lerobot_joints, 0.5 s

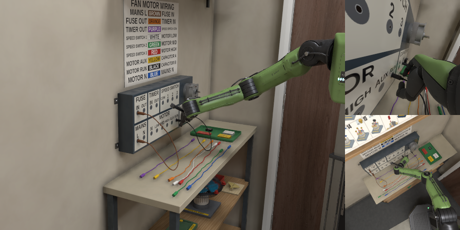R joints -1 58 64 -96 137, 246 -758 151, -7 -54 -84, -81 -46 37, 9, tips 18 30 106, 18 64 107, 6 44 74, -10 41 65. Torso joints 848. Base. Camera 1355 576 647, -60 -76 -25, -79 61 2
{"j1.pos": -1.3, "j2.pos": 57.8, "j3.pos": 64.2, "j4.pos": -96.5, "j5.pos": 136.8, "grip.pos": 9, "thumb_x.pos": 17.6, "thumb_y.pos": 29.9, "thumb_z.pos": 106.5, "index_x.pos": 17.9, "index_y.pos": 63.8, "index_z.pos": 107.4, "middle_x.pos": 6.3, "middle_y.pos": 43.6, "middle_z.pos": 73.8, "ring_x.pos": -9.8, "ring_y.pos": 40.7, "ring_z.pos": 65.4, "t1.pos": 848.1, "forward.pos": 0.0, "left.pos": 0.0, "turn_left.pos": 0.0}

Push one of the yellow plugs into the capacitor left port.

{"j1.pos": -5.6, "j2.pos": 58.6, "j3.pos": 73.4, "j4.pos": -107.1, "j5.pos": 139.7, "grip.pos": 12, "thumb_x.pos": 17.5, "thumb_y.pos": 28.0, "thumb_z.pos": 106.5, "index_x.pos": 17.8, "index_y.pos": 65.9, "index_z.pos": 107.5, "middle_x.pos": 5.8, "middle_y.pos": 44.0, "middle_z.pos": 74.2, "ring_x.pos": -9.9, "ring_y.pos": 40.5, "ring_z.pos": 66.4, "t1.pos": 848.0, "forward.pos": -0.1, "left.pos": 0.0, "turn_left.pos": 0.0}
